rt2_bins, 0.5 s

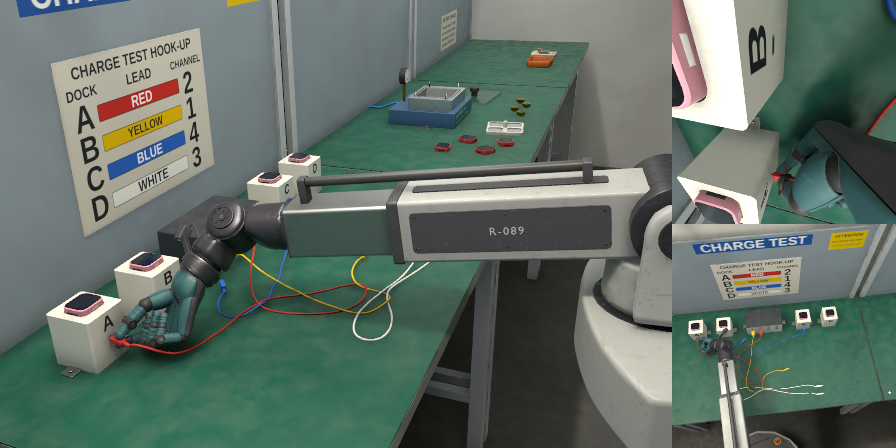R 806 52 47, 73 68 -4, -10 4 -99, 0, tips 10 48 119, 16 62 122, 6 33 71, -8 29 64, -17 31 57. Base. Camera 337 856 590, 15 -90 -40, -99 -15 -3

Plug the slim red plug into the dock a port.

0 130 127 129 125 138 131 255 129 130 125 129 125 126 128 128 128 128 128 128 128 128 128 128 128 128
